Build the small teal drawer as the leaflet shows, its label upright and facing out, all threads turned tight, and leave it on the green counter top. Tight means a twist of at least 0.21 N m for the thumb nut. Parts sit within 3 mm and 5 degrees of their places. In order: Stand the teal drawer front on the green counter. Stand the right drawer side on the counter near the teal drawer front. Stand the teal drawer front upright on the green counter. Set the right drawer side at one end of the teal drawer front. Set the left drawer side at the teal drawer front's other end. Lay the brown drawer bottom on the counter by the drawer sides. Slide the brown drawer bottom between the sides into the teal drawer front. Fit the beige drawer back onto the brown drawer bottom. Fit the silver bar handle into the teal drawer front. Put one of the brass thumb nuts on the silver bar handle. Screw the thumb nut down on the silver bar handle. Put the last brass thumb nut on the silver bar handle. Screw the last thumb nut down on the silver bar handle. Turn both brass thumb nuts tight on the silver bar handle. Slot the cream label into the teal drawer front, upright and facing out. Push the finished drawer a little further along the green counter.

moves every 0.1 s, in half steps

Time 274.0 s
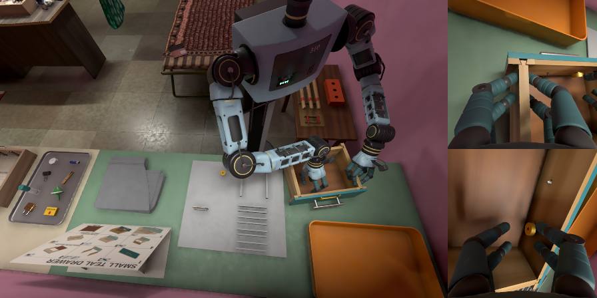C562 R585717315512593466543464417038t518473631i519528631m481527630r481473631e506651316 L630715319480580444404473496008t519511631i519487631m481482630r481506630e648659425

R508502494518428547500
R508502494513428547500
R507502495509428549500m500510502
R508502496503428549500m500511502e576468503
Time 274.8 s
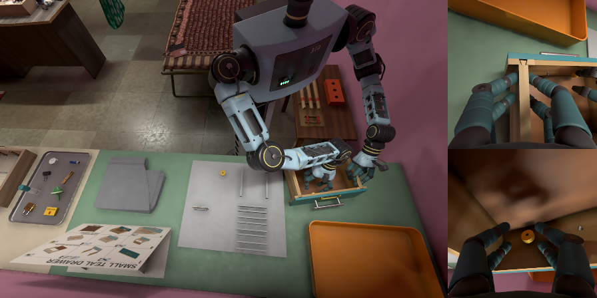C562 R588719315483593468597510476038t518473631i519527631m481535632r481473631e527642316 L631715319480580444404473496008t519511631i519487631m481482630r481506630e648659425

R502502504482440537500m500494499
R502502504483450530500m500492499
R500500503488462524500
hold
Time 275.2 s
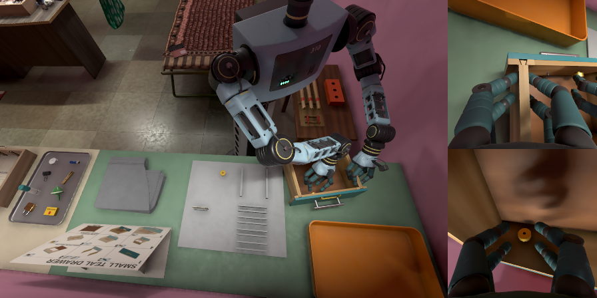C562 R588719315478585453596527504038t518473631i519527631m481529631r481473631e533641320 L631715319480580444404473496008t519511631i519487631m481482630r481506630e648659425

R499500502496490507500
hold
hold
hold
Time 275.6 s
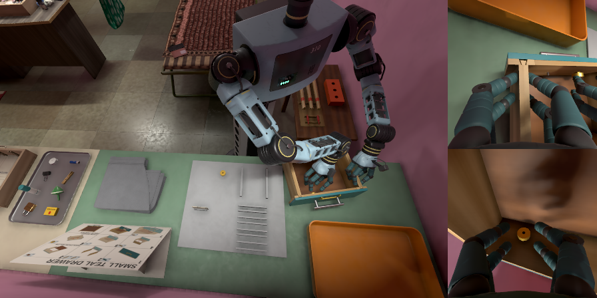C562 R588719315477584451595531508038t518473631i519527631m481527631r481473631e535641321 L630715319480580444404473496008t519511631i519487631m481482630r481506630e648659425

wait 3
R497498500
hold
hold
R497508497
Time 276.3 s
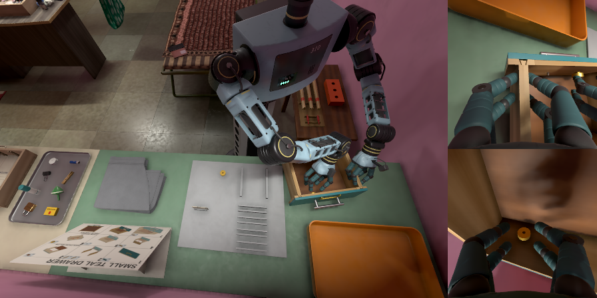C562 R588719315477584451595531508038t518473631i519527631m481527631r481473631e535641321 L630715319480580444404473496008t519511631i519487631m481482630r481506630e648659425

R495520491500496500500
R493528489
R492530488501496498500 L496502502
R491528492501496498500
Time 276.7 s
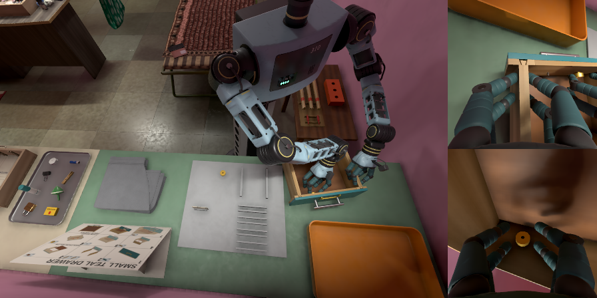C562 R587723313478584451595531510038t518473631i519527631m481527631r481473631e534642322 L630715319480580444404473496008t519511631i519487631m481482630r481506630e648659425

R491526495
R491518498
R494510500498500499500
hold
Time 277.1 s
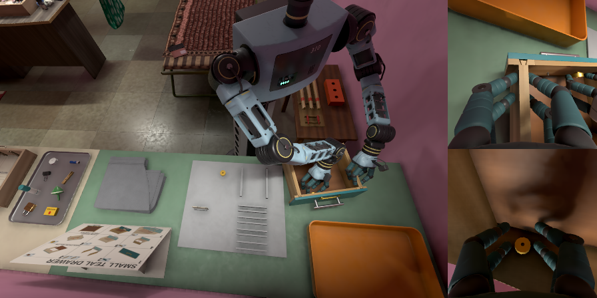C562 R587726313479584450595530511038t518473631i519527631m481527631r481473631e533643322 L630715319480580444404473496008t519511631i519487631m481482630r481506630e648659425

hold
hold
Rt500508500i500492500m500491500r500506500
Rt500511500i500489500m500489500
Rt500505500i500493500m500494500r500506500
